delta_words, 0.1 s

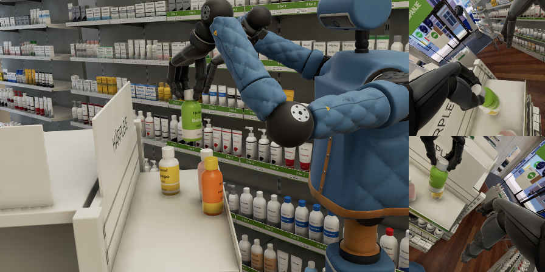R 55 189 1261, 0 100 0, -100 0 -3, 96, tips 17 -13 122, 29 106 123, 6 107 125, -18 107 121. L -42 171 1074, -4 100 3, 72 5 -69, 20, tips 17 -29 124, 25 -66 125, 6 -64 125, -14 -59 121. Camera 426, -1 26 97, 100 5 0

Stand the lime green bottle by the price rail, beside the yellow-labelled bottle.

R right 0 tipaway 0 L right 11 down 34 away 33 tipaway 0 close 15t501486496i499509498m500505498r500500500
